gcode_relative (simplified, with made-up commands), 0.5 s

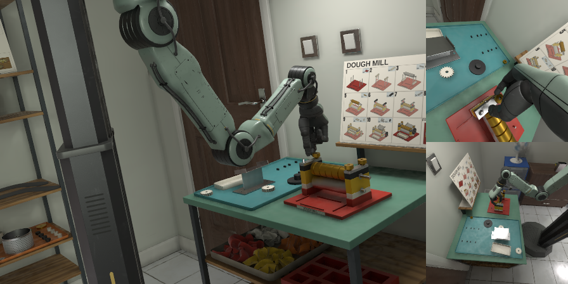R 556 274 915, -18 -19 -96, 64 73 -26, 17, tips 19 31 148, 22 80 150, 8 53 90, -13 49 79. Base. Camera -2 -1158 1300, 16 97 -20, 97 -19 -16

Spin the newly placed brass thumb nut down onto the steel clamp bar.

G91 G1 X6.4 Y-1.7 Z-0.4 A-0.1 B0.2 C0.5 S18.0
M100 (index) -1.2 0.1 0.1
